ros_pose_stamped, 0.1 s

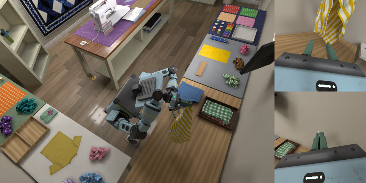R 569 -66 708, 98 17 -10, 19 -85 50, 3. L 506 84 193, 62 -78 -4, -78 -62 0, 41. Base. Camera 567 -615 1576, -33 47 -82, 88 48 -8
right_pose: {position: {x: 0.5694, y: -0.0656, z: 0.7076}, orientation: {x: 0.697, y: 0.251, z: 0.662, w: 0.118}}
right_gripper: {position: 0.0026}
left_pose: {position: {x: 0.5057, y: 0.0845, z: 0.1925}, orientation: {x: 0.648, y: -0.313, z: 0.625, w: 0.301}}
left_gripper: {position: 0.0409}
base: {forward: 0.0000, left: 0.0000, turn_left: 0.000}

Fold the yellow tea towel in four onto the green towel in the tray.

right_pose: {position: {x: 0.5693, y: -0.0656, z: 0.7077}, orientation: {x: 0.697, y: 0.251, z: 0.662, w: 0.118}}
right_gripper: {position: 0.0000}
base: {forward: -0.0002, left: -0.0001, turn_left: 0.000}
